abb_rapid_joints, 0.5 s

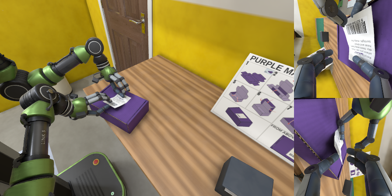R joints -70 -24 126 -29 -92 70, 353 -18 936, 94 -6 -34, 34 -3 94, 18, tips 0 -18 145, 12 17 147, -12 16 147. L joints -13 -4 116 17 -104 -65, 445 -7 935, 10 -84 -53, -7 52 -85, 48, tips 0 33 145, 12 -32 146, -12 -33 147. Torso joints 661. Base. Camera 247 -448 1371, 42 56 -71, 78 -63 -3
T_ROB_R: MoveAbsJ [-70.3,-23.7,125.9,-29.0,-92.1,70.3], vmax, fine, tool0;
T_ROB_R: g_MoveTo 17.5;
T_ROB_R: Set_thumb [0.0,-18.1,144.8];
T_ROB_R: Set_index [11.5,16.8,146.7];
T_ROB_R: Set_middle [-11.5,16.3,146.5];
T_ROB_L: MoveAbsJ [-12.8,-4.2,115.5,17.5,-103.9,-64.8], vmax, fine, tool0;
T_ROB_L: g_MoveTo 48.1;
T_ROB_L: Set_thumb [0.0,32.7,144.9];
T_ROB_L: Set_index [11.5,-32.5,146.4];
T_ROB_L: Set_middle [-11.5,-32.6,146.8];
Set_torso [661.0];
Set_base [0.0,0.0,0.0];

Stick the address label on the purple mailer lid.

T_ROB_R: g_MoveTo 17.9;
T_ROB_R: Set_thumb [0.0,-18.0,145.7];
T_ROB_R: Set_index [11.5,16.9,146.6];
T_ROB_R: Set_middle [-11.5,16.7,146.6];
T_ROB_L: MoveAbsJ [-13.0,-4.5,116.4,17.5,-104.5,-64.4], vmax, fine, tool0;
T_ROB_L: g_MoveTo 52.1;
T_ROB_L: Set_thumb [0.0,36.9,146.4];
T_ROB_L: Set_index [11.5,-32.8,146.4];
T_ROB_L: Set_middle [-11.5,-33.5,146.9];
Set_base [0.1,0.0,0.0];
